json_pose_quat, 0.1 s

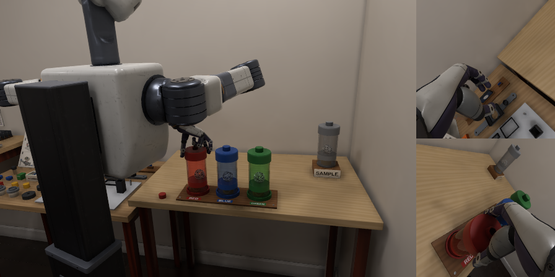R 408 -26 999, 1 -1 -100, 68 -74 1, 92, tips 8 -6 124, 26 102 126, 6 100 125, -10 43 56, -22 41 51. L 466 390 1092, 1 0 -100, -100 0 -1, 32, tips 15 -24 124, 24 -70 125, 6 -70 125, -10 -40 66, -22 -39 60. Base. Camera -494 -608 1391, 83 48 -30, 49 -87 -5
{"right": {"position": [0.408, -0.026, 0.999], "rotation": [0.005, 0.932, 0.363, 0.003], "gripper": 0.092, "thumb": [0.008, -0.006, 0.124], "index": [0.026, 0.102, 0.126], "middle": [0.006, 0.100, 0.125], "ring": [-0.010, 0.043, 0.056], "little": [-0.022, 0.041, 0.051]}, "left": {"position": [0.466, 0.390, 1.092], "rotation": [0.004, -0.706, 0.708, -0.003], "gripper": 0.032, "thumb": [0.015, -0.024, 0.124], "index": [0.024, -0.070, 0.125], "middle": [0.006, -0.070, 0.125], "ring": [-0.010, -0.040, 0.066], "little": [-0.022, -0.039, 0.060]}, "base": [0.000, 0.000, 0.000]}

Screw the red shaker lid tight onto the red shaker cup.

{"right": {"position": [0.407, -0.025, 0.999], "rotation": [0.003, 0.932, 0.362, 0.001], "gripper": 0.096, "thumb": [0.014, -0.012, 0.123], "index": [0.024, 0.105, 0.125], "middle": [0.006, 0.107, 0.126], "ring": [-0.010, 0.042, 0.059], "little": [-0.022, 0.040, 0.054]}, "left": {"position": [0.467, 0.390, 1.093], "rotation": [0.004, -0.706, 0.708, -0.004], "gripper": 0.031, "middle": [0.006, -0.071, 0.125], "little": [-0.021, -0.039, 0.060]}}
